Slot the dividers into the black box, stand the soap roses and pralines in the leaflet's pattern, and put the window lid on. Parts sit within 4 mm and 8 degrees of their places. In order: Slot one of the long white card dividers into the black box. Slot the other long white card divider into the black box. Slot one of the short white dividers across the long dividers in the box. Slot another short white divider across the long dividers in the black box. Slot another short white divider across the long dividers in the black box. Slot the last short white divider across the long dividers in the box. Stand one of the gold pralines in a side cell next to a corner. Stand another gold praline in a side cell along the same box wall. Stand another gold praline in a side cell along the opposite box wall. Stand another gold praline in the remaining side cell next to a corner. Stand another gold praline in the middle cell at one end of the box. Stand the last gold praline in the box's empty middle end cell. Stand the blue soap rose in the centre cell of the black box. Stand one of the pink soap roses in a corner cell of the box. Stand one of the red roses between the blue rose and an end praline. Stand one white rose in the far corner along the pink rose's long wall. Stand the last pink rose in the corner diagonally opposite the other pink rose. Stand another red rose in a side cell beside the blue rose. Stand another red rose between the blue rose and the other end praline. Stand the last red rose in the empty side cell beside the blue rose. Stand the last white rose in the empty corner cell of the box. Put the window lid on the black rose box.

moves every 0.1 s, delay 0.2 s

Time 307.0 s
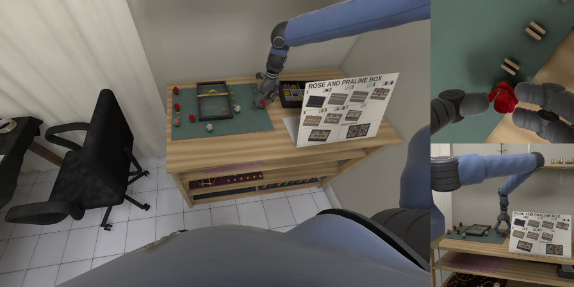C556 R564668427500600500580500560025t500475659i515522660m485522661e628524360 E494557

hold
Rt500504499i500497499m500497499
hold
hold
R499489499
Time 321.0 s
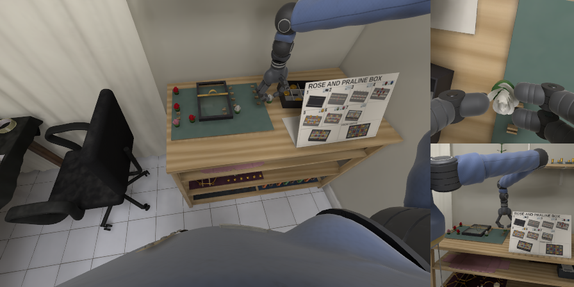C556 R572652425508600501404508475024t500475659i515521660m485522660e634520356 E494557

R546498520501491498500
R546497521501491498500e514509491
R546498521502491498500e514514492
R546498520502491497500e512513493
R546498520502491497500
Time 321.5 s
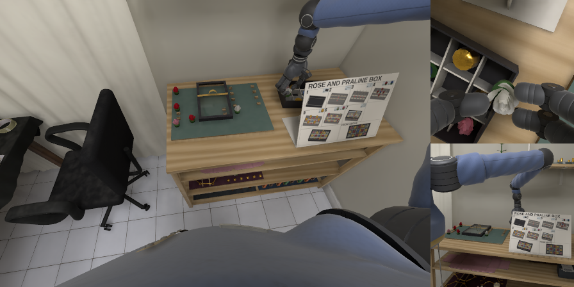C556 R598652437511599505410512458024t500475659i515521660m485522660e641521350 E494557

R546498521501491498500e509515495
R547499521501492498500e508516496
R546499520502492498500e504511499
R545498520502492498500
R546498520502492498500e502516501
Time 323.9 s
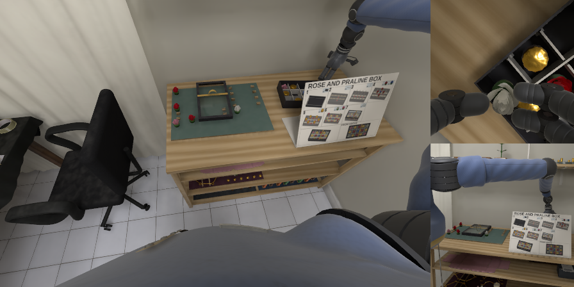C556 R657655463513598513430519431024t500475659i515521660m485521660e647534347 E494557

R498513500500504500500
R499515499
R500514498
R499511498
R499507499
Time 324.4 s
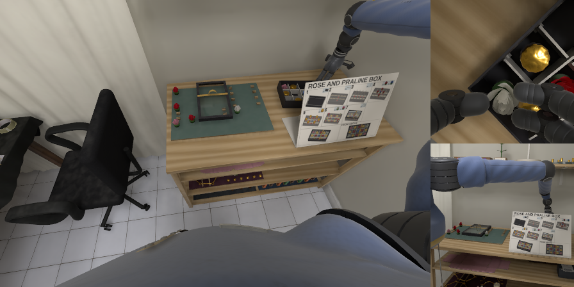C556 R657661463514598512427518434024t500475659i515521660m485521660e645538349 E494557

R499504499
hold
R499499498
hold
hold
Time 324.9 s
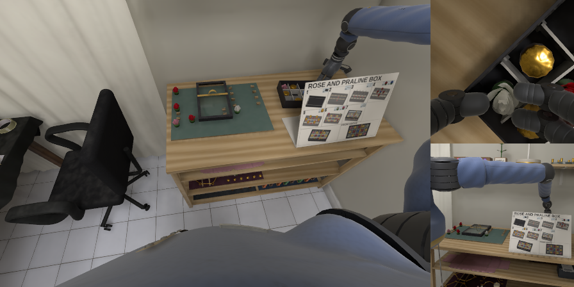C556 R657666463514598512427519435024t500475659i515521660m485521660e645541350 E494557

Rt500502499i500499500m500498499
Rt500499500i500499500m500499500
Rt500498500i500502500m500502500
Rt500497500i500503500m500503500
Rt500495500i500507500m500507500
Ri500507500m500506500
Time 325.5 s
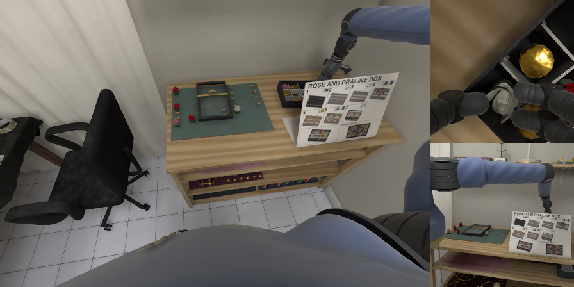C556 R657666463514598512427519435024t500474659i515521660m485521660e645541350 E494557

hold
hold
hold
hold
Rt500501500
hold
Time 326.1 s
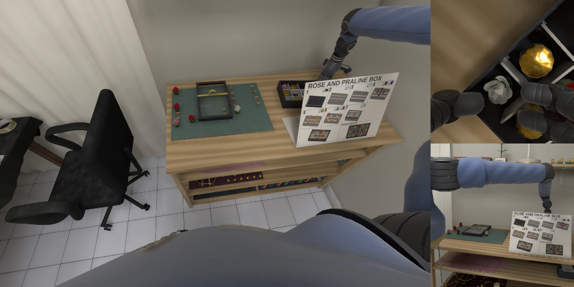C556 R657666463514598512427519435036t500470659i515529660m485528660e645541350 E494557

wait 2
R499488499
R496480498
R483481493500501500500
R467487488e499492500
R456493485499501500500
R451496484499501501500
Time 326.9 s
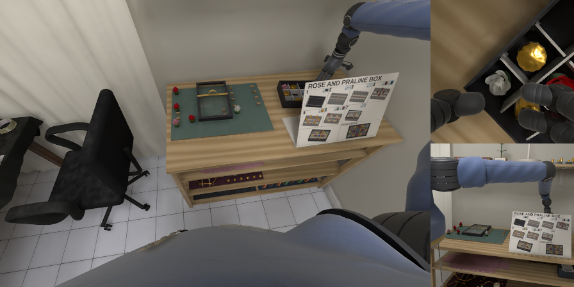C556 R654660462514598513426519435036t500470659i515529660m485528660e646537348 E494557

R448499483499501501500
R448499482498501501500
R448498483498501502500e491499508
R448498483499501502500e490499509
R448498483499502501500e489502510
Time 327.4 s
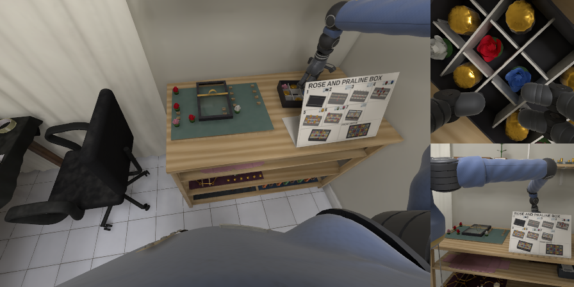C556 R628658454514598511425518436036t500470659i515529660m485528660e647534348 E494557

R448499482498502502500e487502511
R449499483
R449499482499501501500
R448498483499501502500
R448498483498501502500e482501514
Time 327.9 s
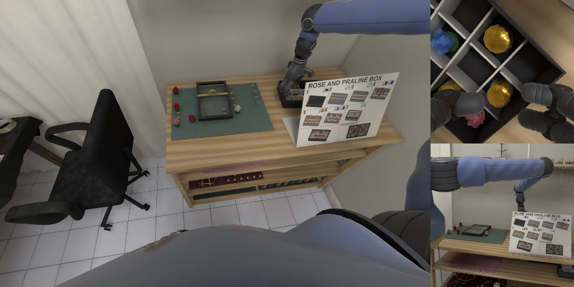C556 R599659445512599509423515438036t500470659i515529660m485528660e642532352 E494557

R449499482498502502500e480501515
R448498483e481503514
R448499482498501502500e479506515
R449498482498501502500e476503516
R449499483499502501500
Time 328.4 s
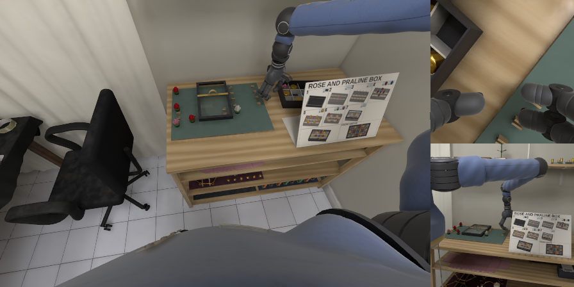C556 R571659436509599508421512440036t500470659i515529660m485528660e633533359 E494557

R448498483499502501500
R448499482499501502500e473502515
R449499482499501502500e468489515
R448498483499502502500e464490516
R447497483e466498515
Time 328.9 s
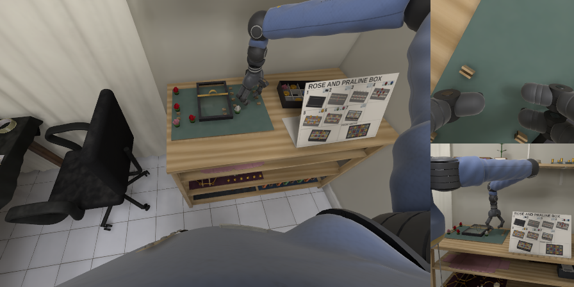C556 R543659427507600505419509442036t500470659i515529660m485528660e619533367 E494557

R449498482498501502500e470505513
R449499482498501502500e468507513
R448499483499501502500e465507513
R448499483499501501500e465507512
R448498482499502501500e464507511
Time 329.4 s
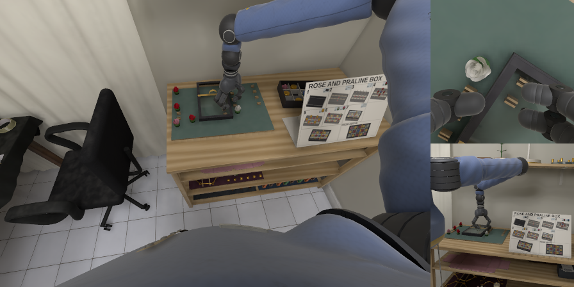C556 R515659418505600503417506444036t500470659i515529660m485528660e601531375 E494557

R449498482e463507510
R449498483500501502500e460497508
R449499483499501502500e458488506
R449498483499501502500e458494505
R448499482e459505505
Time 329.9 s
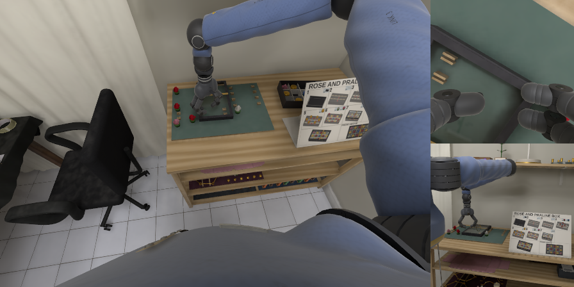C556 R486659409503600502416503447036t500470659i515529660m485528660e579531381 E494557

R450499483500501501500e461509504
R453499484500501501500e462507502
R459500486499501501500
R467500488
R480501492500500501500
